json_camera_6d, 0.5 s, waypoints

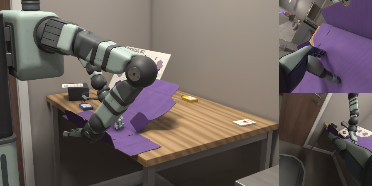R -232 206 1349, -38 81 45, -9 -52 85, 25, tips 47 87 62, 23 121 81, 4 129 85, -15 122 81. L -122 142 1588, 7 96 26, -60 -17 78, 81, tips 13 11 103, 18 -89 104, 4 -90 106, -10 -90 102. Base. Camera 1307, 1 -97 -25
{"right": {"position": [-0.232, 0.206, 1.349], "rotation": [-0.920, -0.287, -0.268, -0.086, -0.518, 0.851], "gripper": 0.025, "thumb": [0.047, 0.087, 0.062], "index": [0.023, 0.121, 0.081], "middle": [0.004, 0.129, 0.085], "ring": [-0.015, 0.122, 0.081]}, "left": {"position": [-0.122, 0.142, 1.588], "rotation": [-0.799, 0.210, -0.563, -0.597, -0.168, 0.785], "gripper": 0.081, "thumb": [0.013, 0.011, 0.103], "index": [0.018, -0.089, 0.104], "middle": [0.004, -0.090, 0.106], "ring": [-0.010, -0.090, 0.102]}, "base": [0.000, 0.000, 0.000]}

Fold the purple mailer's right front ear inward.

{"right": {"position": [-0.182, 0.204, 1.302], "rotation": [-0.891, -0.136, -0.434, -0.374, -0.323, 0.869], "gripper": 0.025, "thumb": [0.047, 0.088, 0.063], "index": [0.022, 0.121, 0.081], "middle": [0.004, 0.129, 0.085], "ring": [-0.015, 0.122, 0.081]}, "left": {"position": [-0.126, 0.154, 1.591], "rotation": [-0.806, 0.197, -0.558, -0.590, -0.186, 0.786], "gripper": 0.073, "thumb": [0.013, 0.001, 0.106], "index": [0.018, -0.089, 0.105], "middle": [0.006, -0.090, 0.107], "ring": [-0.010, -0.091, 0.102]}, "base": [0.000, 0.000, 0.000]}
